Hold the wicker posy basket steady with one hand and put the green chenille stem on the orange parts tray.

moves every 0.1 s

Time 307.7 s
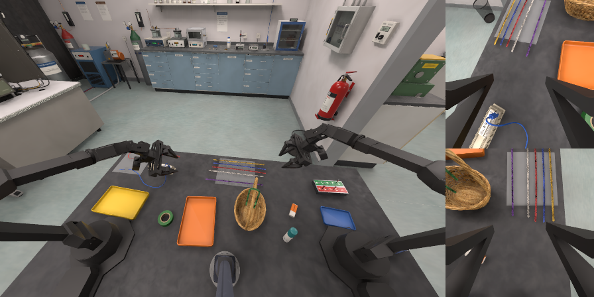C544 R569627362449586503503498600066 L453633360552581527505528404066

R499493502502500501497 L502493502502500499497
R497493499502501502500 L507491499501500498500
R494494494503502504500 L514488495500501497495
R488496485504503508500 L530483487498503494500
R481496474506504512495 L546478479496506492497
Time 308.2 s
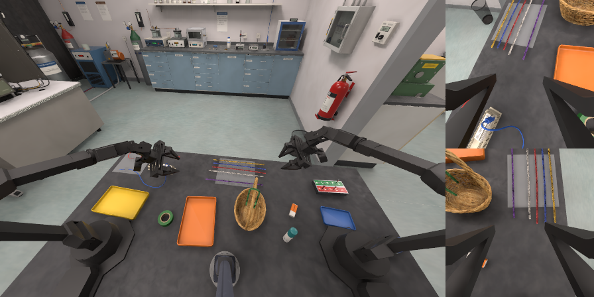C544 R568628360446584505506498600059 L457632357554581525505526404057

R474497467507505515500 L558476473495507490500
R470498464508506516497 L563475469494508490496
R467501465508507517500 L564476468494508489500
R466503467507507517500 L564478467493508489497
R468505473507506516500 L565480467493507488500
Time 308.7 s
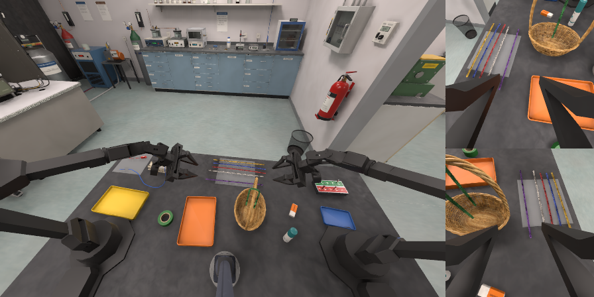C544 R556631347431570516515492599055 L480626345564576510497516401049

R471506481506506514495 L566481468493507488497
R478505489504505511500 L568484468493507488500
R485503495503505507500 L569487468492507488497
R491501499 L567492469492507489500
R495500500501502502500 L563496473493507489496
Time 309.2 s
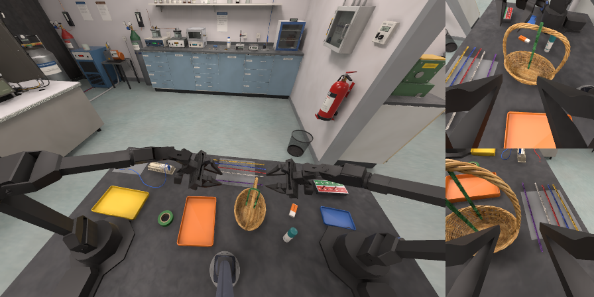C544 R549634343425562523521489597050 L502625333573568496489506401043

L553498479495506490500
L540498487497504492500
L527495493498502494500
hold
hold
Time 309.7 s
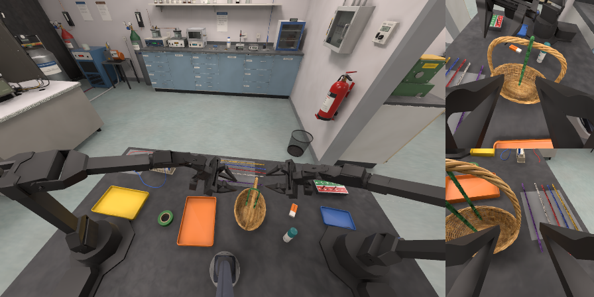C544 R549634343425561524522489597050 L516628327577563488484501401039

L507489500
hold
R496500500501499501500 L507490499
R492503501 L509492498502501497500
R485508503501498502500 L513496497503502498500
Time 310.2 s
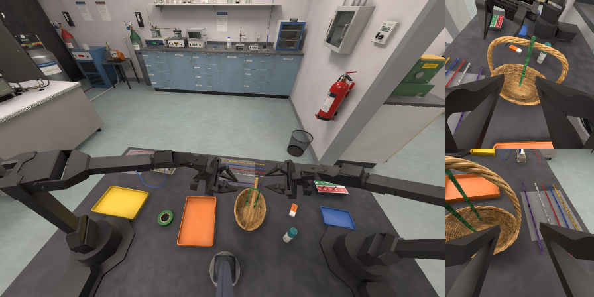C544 R548635343424561524521489597050 L517629327577563488484501401039

R478513506 L518501495503503498500
R474515508501497503500 L522504494504503499500
R471514510 L523506493505503499500
R473510510501498504500 L524506493505503499500
R478506508501499504460 L524507493505503499500
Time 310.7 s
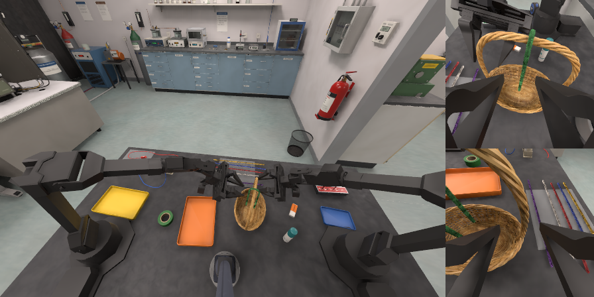C544 R540644345423560521518489598050 L524635325575565488480505402039

R484500507501499503460 L524507494504503499500
R489496505501500503461 L523505495504503499500
L520502496504503499500
L516498498
L512494499503501498500
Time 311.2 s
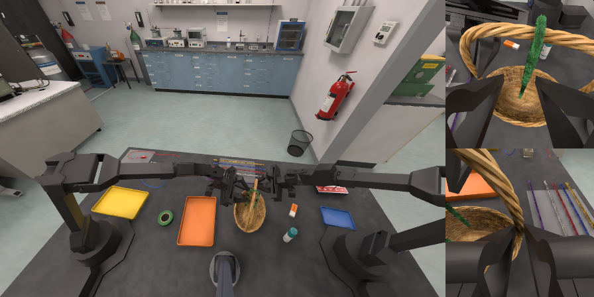C544 R538645346422559520518490598010 L530641323573567488476508403039

R495492502502499501500 L509491499
hold
L506488499501500497460
hold
hold
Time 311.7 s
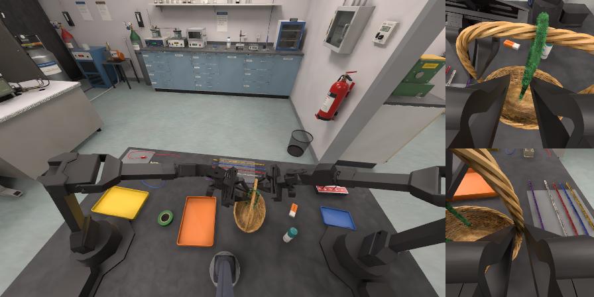C544 R538645346422560520518490598009 L530641323573568488476509403020

hold
hold
hold
hold
hold
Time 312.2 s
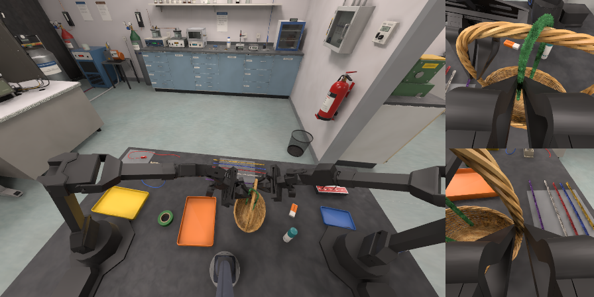C544 R538645346422560520518490598009 L530641323573568488476509403004

hold
hold
L504484500
L502478501
L499467501
L497454502
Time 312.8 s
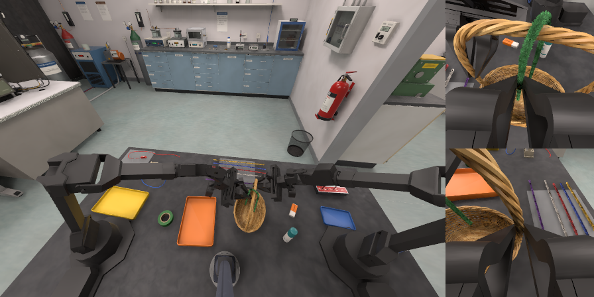C544 R538645346422560520518490598009 L530641323571569487475508403004

L497440503
L498431505
L500427505
L501423505
L501419504
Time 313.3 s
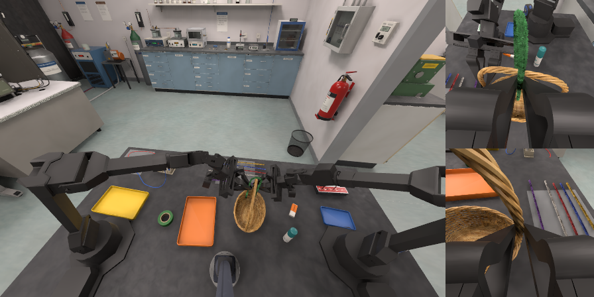C544 R538645346422560520517490598009 L529623323571569487475507403004

L499418503503501495500
L492422502509507494500
L483430500515514493500
L475445500521521492500
L471460499525526491500
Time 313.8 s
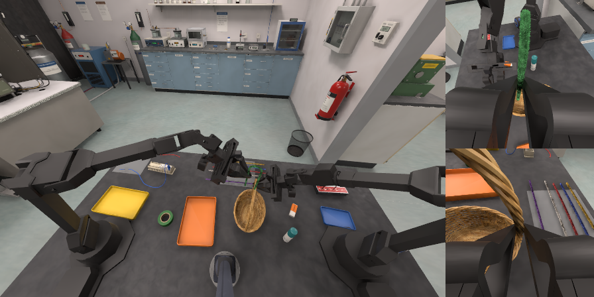C544 R538645346422560520517490598009 L525604322571569485459523412004

L470472499527528490500
L469483497527529491500
L470489496526529491500
L471491496526529491500
L472494496526529491500
